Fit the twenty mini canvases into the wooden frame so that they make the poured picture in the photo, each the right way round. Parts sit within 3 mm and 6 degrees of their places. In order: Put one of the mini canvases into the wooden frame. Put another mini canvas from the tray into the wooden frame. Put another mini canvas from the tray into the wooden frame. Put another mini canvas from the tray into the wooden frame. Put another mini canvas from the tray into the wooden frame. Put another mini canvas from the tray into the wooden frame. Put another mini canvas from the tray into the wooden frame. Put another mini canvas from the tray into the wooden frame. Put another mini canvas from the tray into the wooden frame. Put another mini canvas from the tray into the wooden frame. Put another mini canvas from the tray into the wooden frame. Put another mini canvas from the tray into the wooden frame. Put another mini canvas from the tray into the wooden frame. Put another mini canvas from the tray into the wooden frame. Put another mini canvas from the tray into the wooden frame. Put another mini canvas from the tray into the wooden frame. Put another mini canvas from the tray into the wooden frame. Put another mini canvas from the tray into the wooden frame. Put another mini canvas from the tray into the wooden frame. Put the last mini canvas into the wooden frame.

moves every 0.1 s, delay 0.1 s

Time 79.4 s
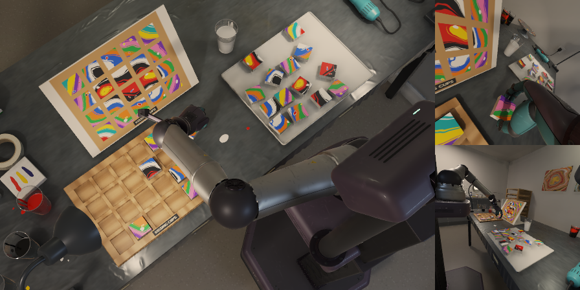C571 R473842382500600500558500582045t515516624i524576625m507577625r490542556l478542551e510740304

R465504461499516500500
R471505468499516500500
R476506474499516500500
R482507481500514500500
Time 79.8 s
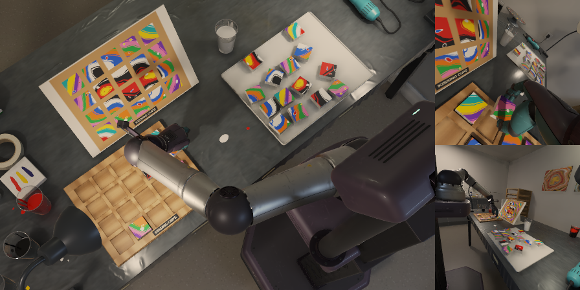C571 R463844371500600500572500570045t515516624i524576625m507577625r490542556l478542551e508747304

R488508486500511500500
R494508493499507500500
R497508497
R500507499
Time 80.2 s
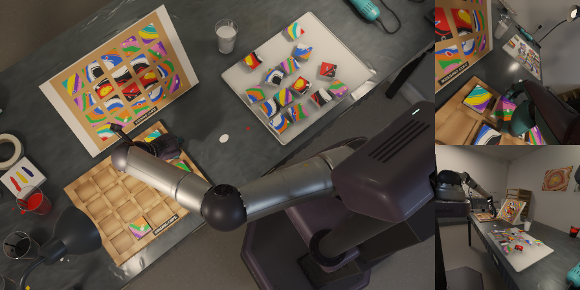C571 R461847369500600500577500564045t515516624i524576625m507577625r490542556l478542551e506751307

R501506500
hold
hold
hold
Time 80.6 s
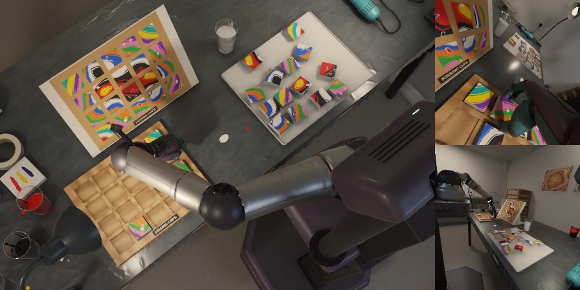C571 R461848369500600499577500563045t515516624i524576625m507577625r490542556l478542551e505752307

hold
hold
Rt502515498i499492499r500501500
R502499500
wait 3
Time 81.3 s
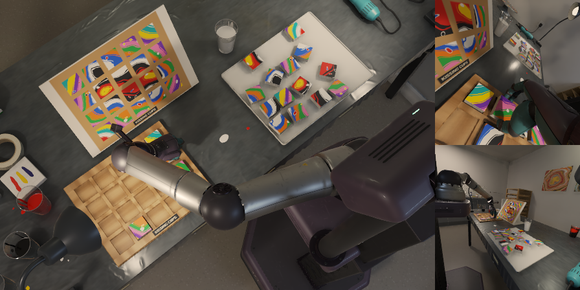C571 R461848369500600499577500563045t516516624i524576625m507576625r490543556l478542551e505752307

R502502500
R503506501
R503508501
R502508500
R501506500
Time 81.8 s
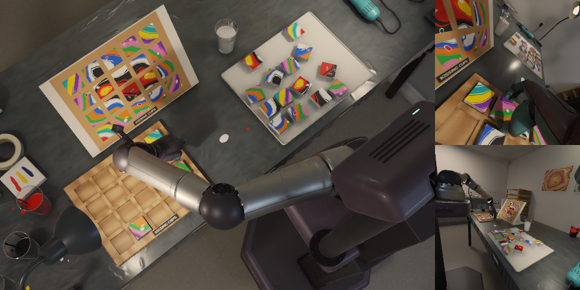C571 R461851369500600499577500563045t516516624i524576625m507576625r490543556l478542551e505753307

R501505500
hold
hold
hold
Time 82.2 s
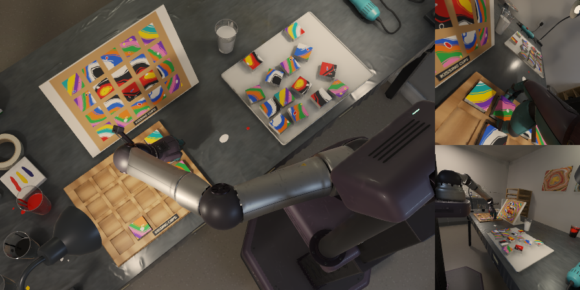C571 R461852369500600499577500563045t516516625i524576625m507576625r490543556l478542551e505754308

hold
Rt498496499i500507500m501505500
Rt498493499
Rt498491499m501506500
Rt499494500i500506500m500505500
Rt499496501i500502500m500505500
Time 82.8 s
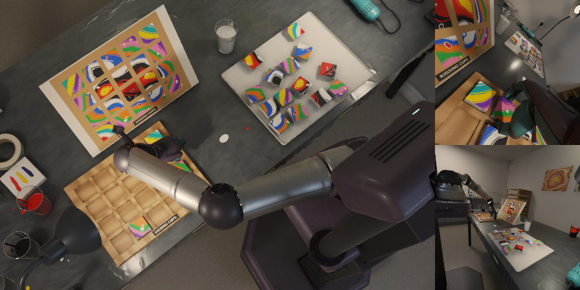C571 R462852369500600499577500563056t514512624i524584626m508582625r490543556l478542551e505754308

Rt500499502
Rt501502502m500501500
Rt502503501
Rt502503500
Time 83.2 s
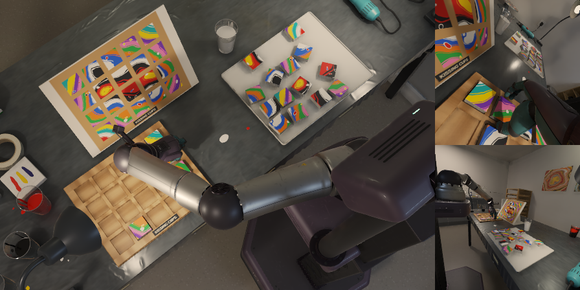C571 R461852369500600499577500563056t515514626i524585626m508585625r490543556l478542551e505754308

Rt502500499
Rt500498499
Rt499496498
Rt499496499
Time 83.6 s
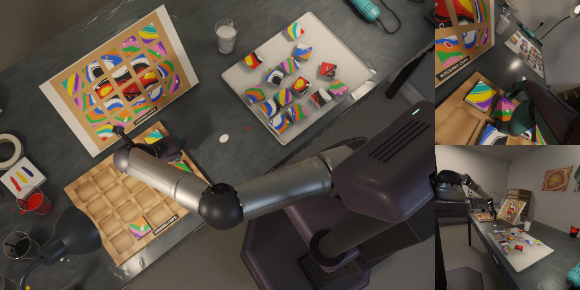C571 R461852369500600499577500563056t516514625i524585626m508585625r490543556l478542551e505754308

Rt499496499
R501499499t500497499
R501497499t500499500
R501495499t501501500
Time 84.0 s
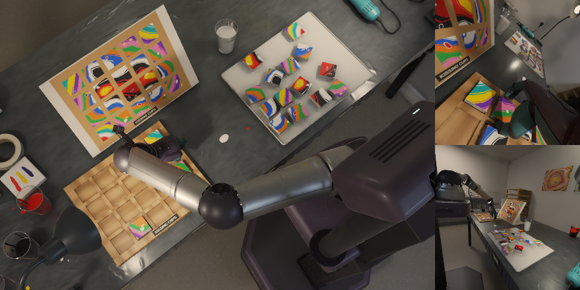C571 R461852369500600499577500563057t516513623i524585626m508585625r490543556l478542551e505754308

R501491500t501504501
R503488501t501505501
R505484502501500500500t499502501m499500500
R507481504t498499500i498500500m498500500
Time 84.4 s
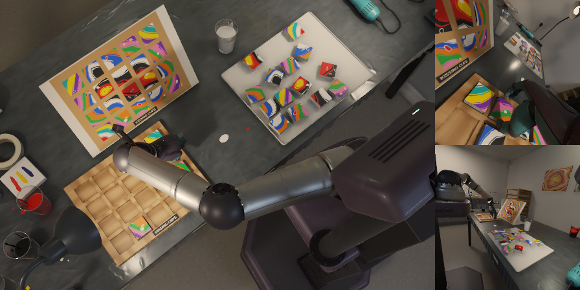C571 R462848369500600500577500563053t516516624i524585626m507585625r490543556l478542551e505752307

R509480508501500501500m498500500
R513482513i498501500m498500500
R520486522
R527491532501499500500m499500500
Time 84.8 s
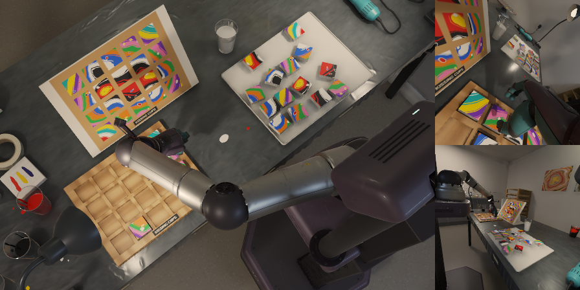C571 R466843374499600500577500564056t515515624i522585626m505585625r490543556l478542551e507746307

R535494542i499500500e500491508
R541497549e498492513
R544498553500499500500e497491518
R546498554e495492523
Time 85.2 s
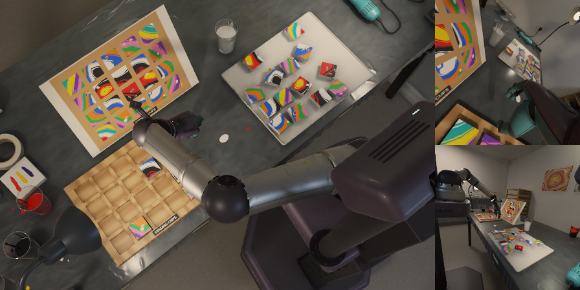C571 R477842389499600500576500564056t515515624i521585625m504585625r490543556l478542551e506743311

R547498555
R546499555500499500500
R546499555
R546499555501499500500
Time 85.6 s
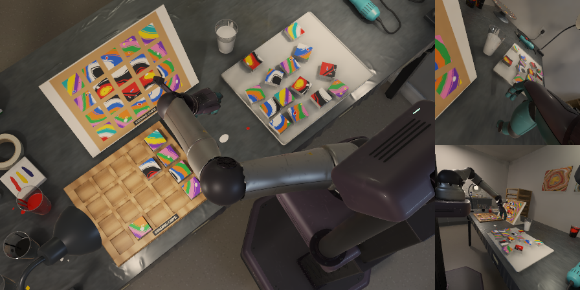C571 R494842410500600500576500565056t515515624i521585625m504585625r490543556l478542551e504740321

R547499555501499500500
R547499554
R547500554
R546501554501499500500
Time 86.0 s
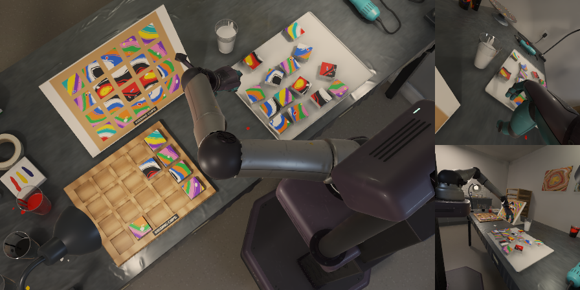C571 R507842426500600500575500566056t515515624i521585625m504585625r490543556l478542551e503739335

R544502552
R540502548500498500500
R535503542
R531504536
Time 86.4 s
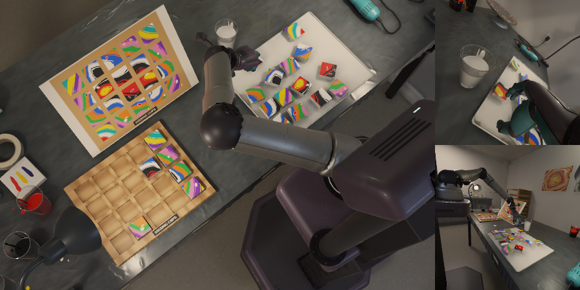C571 R521843445500600500574500567056t515515624i521585625m504585625r490543556l478542551e504739351

R526505529501499500500
R520506523
R514507515
R509507509
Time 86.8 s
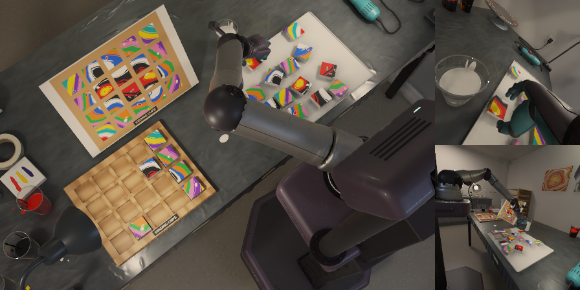C571 R527845452500600500573500568056t515515624i521585625m504585625r490543556l478542551e506740360

R506505504
hold
hold
hold
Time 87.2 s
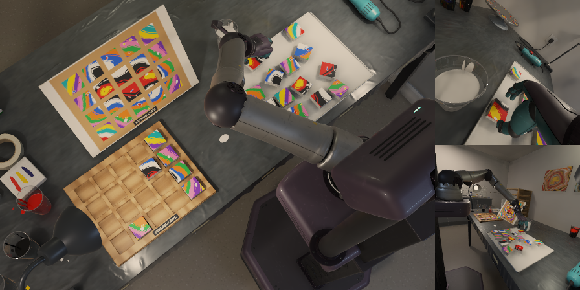C571 R528846453500600501573500568056t515515624i521585625m504585625r490543556l478542551e506741361

R501506500t500496500i503498500m502498500r500497510l501497509
R501512501500499500500
R501516501
R501515501r500500502l500500502
R501513499r500500501
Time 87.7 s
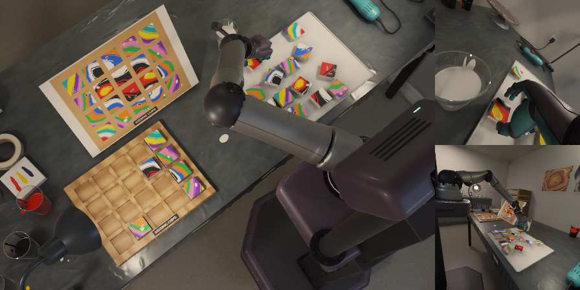C571 R528851453500600501573500569057t515511624i524584625m506583625r490540566l479539560e505744362

R501510499
R501507499
R501505500
hold
